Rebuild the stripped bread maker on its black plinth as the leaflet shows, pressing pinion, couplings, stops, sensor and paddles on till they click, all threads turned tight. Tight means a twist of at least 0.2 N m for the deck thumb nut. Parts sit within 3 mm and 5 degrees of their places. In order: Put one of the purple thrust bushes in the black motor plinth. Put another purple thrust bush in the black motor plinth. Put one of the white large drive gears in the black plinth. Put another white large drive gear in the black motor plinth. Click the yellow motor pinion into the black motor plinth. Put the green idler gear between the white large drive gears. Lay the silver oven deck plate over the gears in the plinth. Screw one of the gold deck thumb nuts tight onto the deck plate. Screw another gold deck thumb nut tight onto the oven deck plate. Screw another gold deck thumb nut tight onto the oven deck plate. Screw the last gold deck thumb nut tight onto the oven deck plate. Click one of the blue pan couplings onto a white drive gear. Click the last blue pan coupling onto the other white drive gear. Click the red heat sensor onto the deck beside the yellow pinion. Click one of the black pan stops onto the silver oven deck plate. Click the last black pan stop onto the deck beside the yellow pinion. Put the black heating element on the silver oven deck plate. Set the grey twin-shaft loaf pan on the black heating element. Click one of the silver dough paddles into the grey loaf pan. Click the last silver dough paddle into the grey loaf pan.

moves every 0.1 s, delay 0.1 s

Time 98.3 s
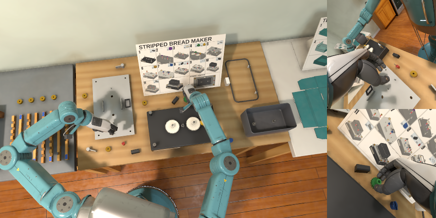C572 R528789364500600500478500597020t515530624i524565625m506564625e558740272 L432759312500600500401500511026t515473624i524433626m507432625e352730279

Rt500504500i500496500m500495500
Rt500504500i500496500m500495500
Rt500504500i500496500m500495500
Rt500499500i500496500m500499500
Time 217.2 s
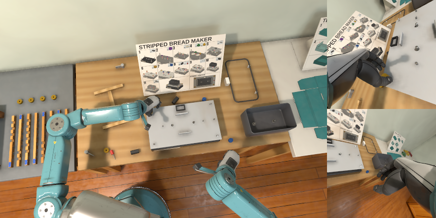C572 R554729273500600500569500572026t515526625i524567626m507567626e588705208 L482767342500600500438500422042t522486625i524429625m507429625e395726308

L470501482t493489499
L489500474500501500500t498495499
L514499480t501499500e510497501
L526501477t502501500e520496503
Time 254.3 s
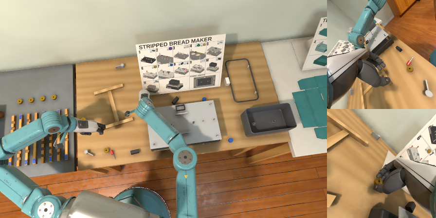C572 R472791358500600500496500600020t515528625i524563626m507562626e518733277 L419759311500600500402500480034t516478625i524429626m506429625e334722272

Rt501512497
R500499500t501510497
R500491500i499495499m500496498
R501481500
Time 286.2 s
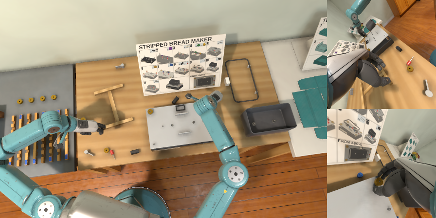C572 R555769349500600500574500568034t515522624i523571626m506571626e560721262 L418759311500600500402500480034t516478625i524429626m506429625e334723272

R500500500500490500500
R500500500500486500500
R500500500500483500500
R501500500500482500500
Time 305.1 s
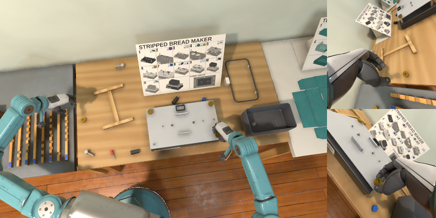C572 R561768310500600500462500592020t514527625i524563626m506561626e588727219 L385759340500600500424500434034t516478625i524429626m506429625e330723265

Rt500497500i500503500m500503500
Rt501494500i500508500m500510500
Rt501496500
Rt501498500
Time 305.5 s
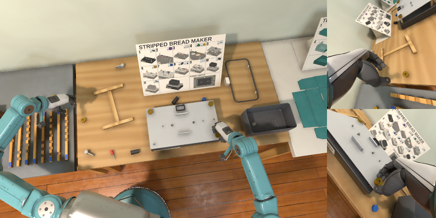C572 R561768310500600500462500592031t515522624i524568625m506567625e588727219 L385759340500600500424500434034t516478625i524429626m506429625e330723265

hold
Rt500501500
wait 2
R504498513
R507497523
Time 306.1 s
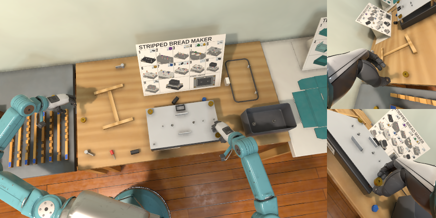C572 R561768310500600500462500592034t515522624i524571625m506571625e588727221 L385759340500600500424500434034t516478625i524429626m506429625e330723265

R499498511500499500500
R488499493
R478499491t502502500
R474500495500499500500
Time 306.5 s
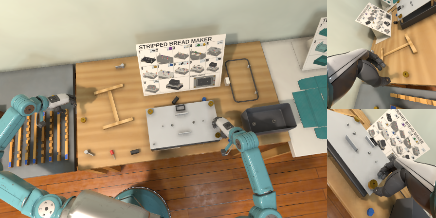C572 R560767313500600500461500592037t509519624i524571625m506571625e587727222 L385759340500600500424500434034t516478625i524429626m506429625e330723265

R485500481t508507500e504496486
R503500465t507512499e509494464
R518500477t502505500
R524500503500499501500t499500500
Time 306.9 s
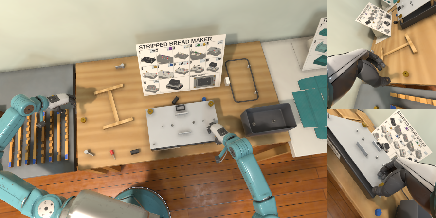C572 R557767304500600501460500592034t517524624i524571625m506573626e589726214 L385759340500600500424500434034t516478625i524429626m506429625e330723265

R532501512
R533502508499500500500m499493498
R512502518m500495499
R486502531i498491499m500499500
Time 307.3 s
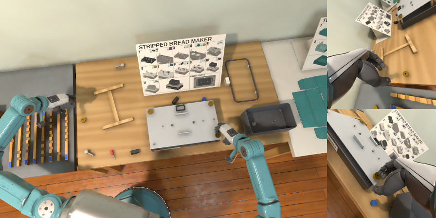C572 R568767308499600500459499591036t515523624i525577626m506571625e588727218 L385759340500600500424500434034t516478625i524429626m506429625e330723265

R476500520500499499500
R479500497i500499500
R478499490m500501500
R474500494500499500500t506501500i500501500
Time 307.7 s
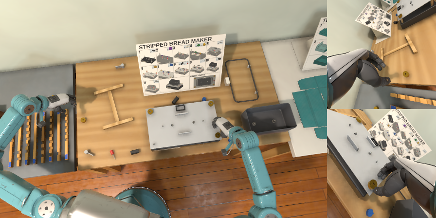C572 R560767313501600500458500591036t509520624i524570625m506571625e587727222 L385759340500600500424500435034t516478625i524429626m506429625e330723265

R485500481t508505500
R504500465t507510499
R520500477500500501500t502505500
R524500504500499501500t499501500e500498500
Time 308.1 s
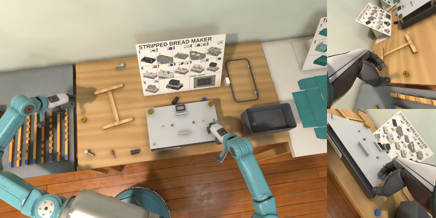C572 R557767304501600500457500590035t517522624i524571625m507573625e589727214 L385759340500600500424500434034t516478625i524429626m506429625e330723265

R531502514e499497507
R532502510m498492498
R513501519500500499500t499499500m499495499
R486500530i499492499m500499500
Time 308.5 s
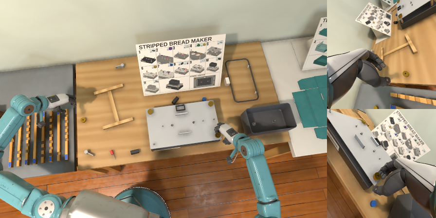C572 R567768308500600500456500590036t516523624i524576626m506571625e588727219 L385759340500600500424500434034t516478625i524429626m506429625e330723265

R475500518500499500500i500497500
R479500496
R479500490i500501500m500501500
R475500493500499500500t506501500
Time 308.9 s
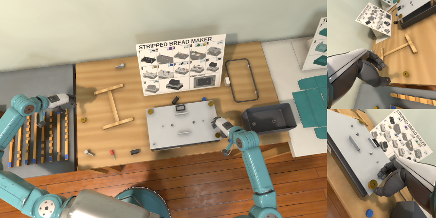C572 R560768313500600500456500590036t509520624i524570625m506571625e587727223 L385759340500600500424500435034t516478625i524429626m506429625e330723265

R486500481t508506500
R505500466t507510499
R520500479t502504500
R524500504500499501500t499501500
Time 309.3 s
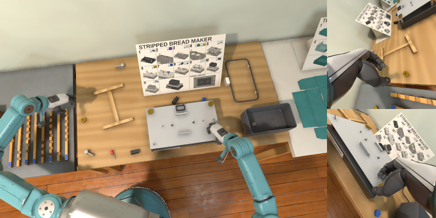C572 R557767303501600501455500589035t517523624i524572625m506573625e589727214 L385759340500600500424500434034t516478625i524429626m506429625e330723265

R531501514499499500500t498499500
R532502511m499492499
R512501519i499496500e495499520
R485501530i499491499m500499500e491499532
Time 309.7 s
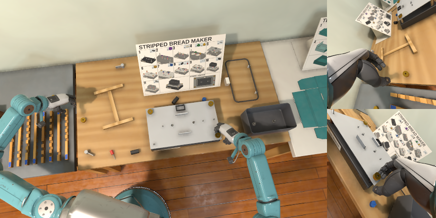C572 R568768308500600500454500589036t515522624i524576626m506571625e588727219 L385759340500600500424500434034t516478625i524429626m506429625e330723265

R475500518500499499500i500497500m500501500e494500521
R479501496e501499498
R479499490
R475499493500499501500t506501501
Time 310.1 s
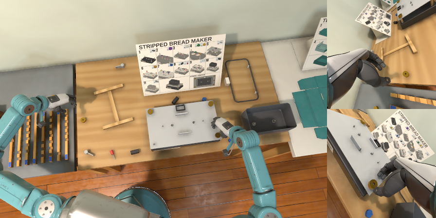C572 R560768313501600500453501588037t510520624i524571625m506571625e587727223 L385759340500600500424500435034t516478625i524429626m506429625e330723265

R487500480t508506500
R506500466t507511500
R520500479t501505500
R524500505500499500500t499501500
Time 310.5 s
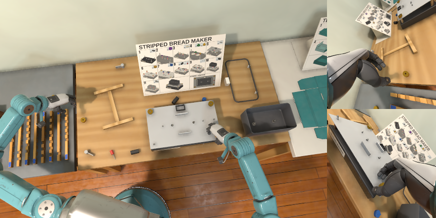C572 R557768303500600500452500588034t517523625i524571626m507573626e589726215 L385759340500600500424500434034t516478625i524429626m506429625e330723265

R531501515t498499500
R532502512500500500500m498493499
R511501520500500500500m499495499
R484501530i498492499m500499500
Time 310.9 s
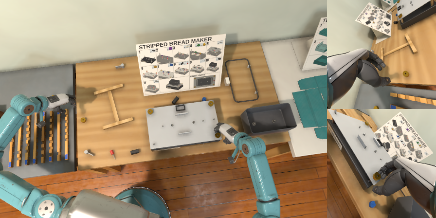C572 R568768309500600500451500587036t516523625i525576626m506571625e588727220 L385759340500600500424500434034t516478625i524429626m506429625e330723265

R475500517500499499500
R479500494i499500500e501496497
R479500488i500501500m500501500
R475500492500499501500t506501500
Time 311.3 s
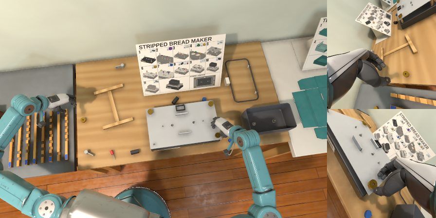C572 R560768313501600500450500587036t509520624i523571625m506571625e587727223 L385759340500600500424500435034t516478625i524429626m506429625e330723265

R488500480t508506500
R508500467t506510499
R521500480t501504499
R523500506500499500500t499500500
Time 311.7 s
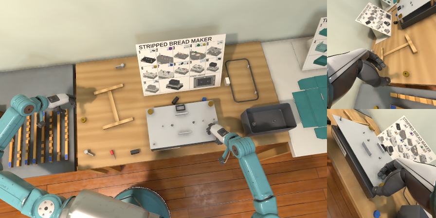C572 R557768303500600500449500586035t517523624i524571625m507573626e589726215 L385759340500600500424500434034t516478625i524429626m506429625e330723265

R530501516m499495499
R531502512m499492498
R510501520500500500500i499495499
R483501530i499491499m500499500
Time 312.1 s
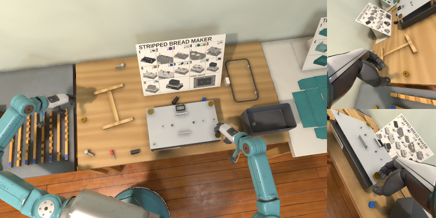C572 R568768309500600500449500586036t516522624i524576626m506571625e588727221 L385759340500600500424500434034t516478625i524429626m506429625e330723265

R474500517500499500500i500497500e495497517
R479500494m500501500e502496495
R480499487500499500500i500501500m500501500
R475500491
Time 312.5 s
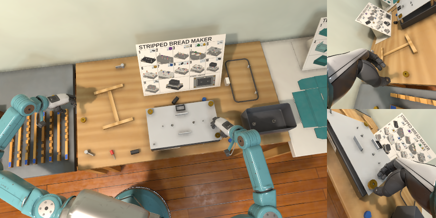C572 R560768313500600500448500585036t510519624i524570625m506571625e587727224 L385759340500600500424500435034t516478625i524429626m506429625e330723265

R488500480t508506500
R508500466t506511499
R522501480t502505499
R524500507500499500500t499501500
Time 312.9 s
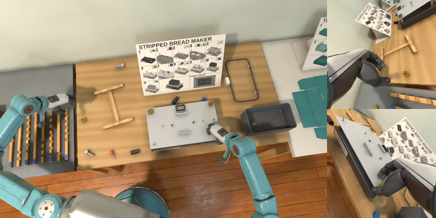C572 R558768303500600500447500585034t517523624i524571625m507573625e589727215 L385759340500600500424500434034t516478625i524429626m506429625e330723265

R530501517t498499500m499496499
R531502513m499492498
R509501520500500500500
R483501531i499491499m500499500
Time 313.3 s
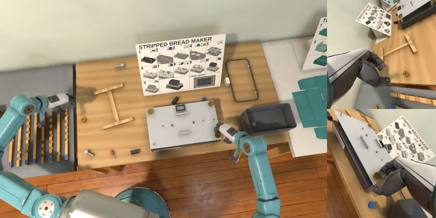C572 R568768309500600500446500584036t515523624i524576626m506571625e588727221 L385759340500600500424500434034t516478625i524429626m506429625e330723265

R478500526i500497500
R490500511m500501501
Ri500501500
hold
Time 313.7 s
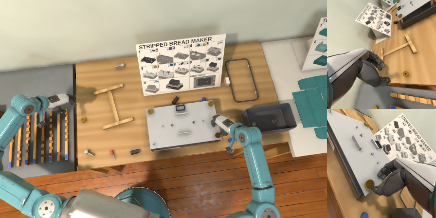C572 R562768317500600500446500584033t515523624i524571625m507571625e585728228 L385759340500600500424500434034t516478625i524429626m506429625e330723265

hold
R495500490500499500500e503497492
R489500482e506494483
R480500485e504496489
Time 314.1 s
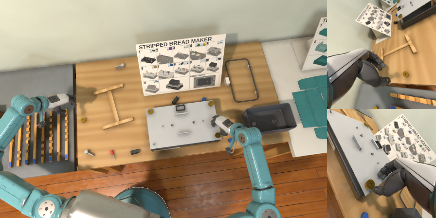C572 R561768315500600500445500584034t512522624i524571625m507571626e587727225 L385759340500600500424500434034t516478625i524429626m506429625e330723265

R475500491t506500501e501500497
R489500479500499501500t509505500
R509500467500499500500t507511500
R522501481t502505499
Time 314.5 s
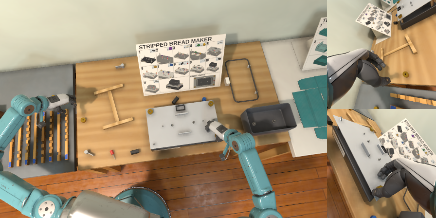C572 R555768307500600500444500583036t516520625i524571625m507571626e589726217 L384760340500600500424500434034t516478625i524429626m506429625e330723265

R523500507500499501500t499501500
R529501518499499500500t498499500
R531502515m498492498
R509501521
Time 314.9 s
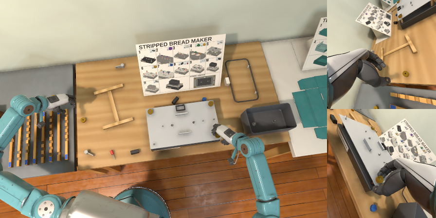C572 R565768308500600500443500582038t516523624i525578626m507573626e588727220 L384760340500600500425500434034t516478625i524429626m506429625e330723265

R481501528500500500500i498491499m500499499
R472500515i499497500m500501500
R480500493i500499500
R481499486501499500500i500501500e503497492
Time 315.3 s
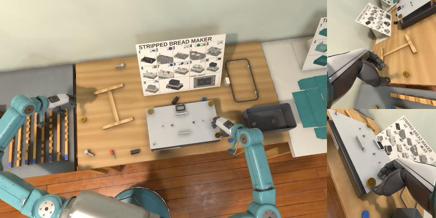C572 R560768315500600500443500582035t512521624i523570625m506571625e586728225 L385760341500600500424500434034t516478625i524429626m506429625e330723265

R476499490t505503500e502496495
R489500479t509505500i500501500
R509499467500499500500t509511499
R522500482t503505499
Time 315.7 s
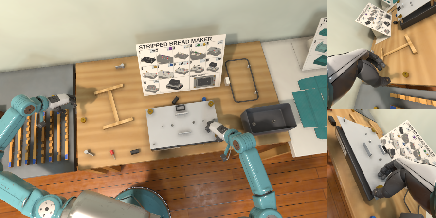C572 R555768307500600500442500581036t515521625i523571625m506571625e589727217 L384760340500600500424500434034t516478625i524429626m506429625e330723265

R523500508t499501500
R528501518t498499500
R530502513499500500500m499493498
R508501507m500496499
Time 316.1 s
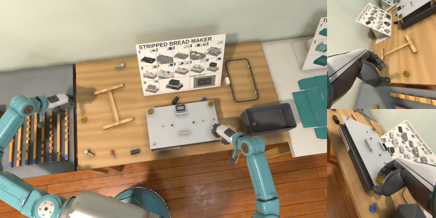C572 R565768308500600500441500580037t516523624i525578626m506572625e588727220 L384760341500600500425500434034t516478625i524429626m506429625e330723265

R480501504i499490499m500499500
R475500502i500493499
Rm500501500
Ri500501500m500501500
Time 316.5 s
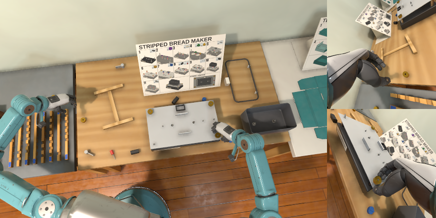C572 R560768309500600500441500580033t515523624i524570625m506571625e587727222 L385759340500600500424500434034t516478625i524429626m506429625e330723265

hold
R499500501
hold
hold
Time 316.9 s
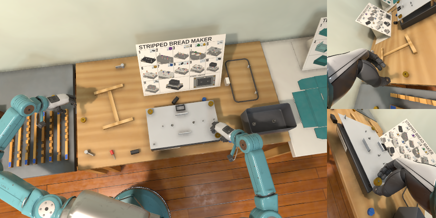C572 R560768310500600500441500580034t515523624i524571625m506571625e587728222 L385759340500600500424500434034t516478625i524429626m506429625e330723265

hold
R500500500500498500500
R499501500501493500500
R498501500501492500500
R499501500
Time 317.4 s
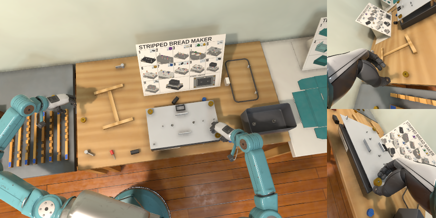C572 R560769310500600501436500577034t515523624i524571625m506571625e587728223 L385759340500600500424500434034t516478625i524429626m506429625e330723265

R500501499
hold
R500502500
hold
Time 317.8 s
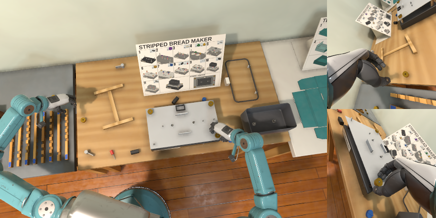C572 R560769309500600501434500575034t515523624i524571625m506571625e587728223 L385759340500600500424500434034t516478625i524429626m506429625e330723265

R500502500
hold
R500502500
R500500500
Ri500501501
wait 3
